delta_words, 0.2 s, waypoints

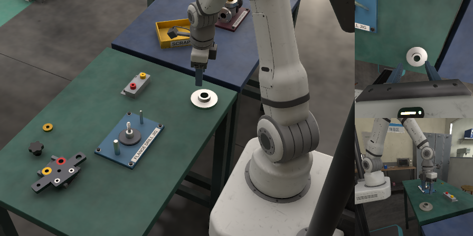R 66 983 1131, 0 100 0, 17 0 99, 57. Base. Camera 1099, 0 72 69, 100 0 0

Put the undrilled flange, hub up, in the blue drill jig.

R right 12 down 37 away 4 ccw 3 B500500500
